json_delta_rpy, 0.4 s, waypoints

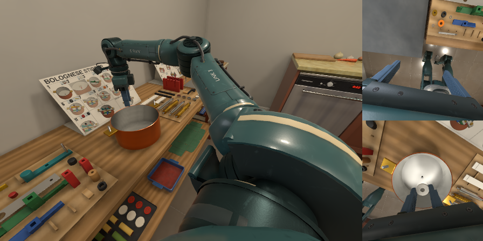R 573 -388 188, 0 0 -100, 71 -71 0, 31. L 291 248 310, 0 0 -100, 0 -100 0, 110. Base. Head -56 36. Camera 79 -73 477, 45 -67 -59, -83 -56 0

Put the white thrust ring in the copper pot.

{"right": {"position": {"x": -0.3, "y": 0.1, "z": 0.0}, "rotation": {"roll": -0.2, "pitch": 0.2, "yaw": 0.0}, "grip": 0.19}, "left": {"position": {"x": -0.3, "y": 0.2, "z": 0.1}, "rotation": {"roll": 0.0, "pitch": -0.1, "yaw": 0.0}}, "base": {"forward": 0.1, "left": 1.7, "turn_left": -2.0}, "head": {"pan": 0.1, "tilt": 0.0}}
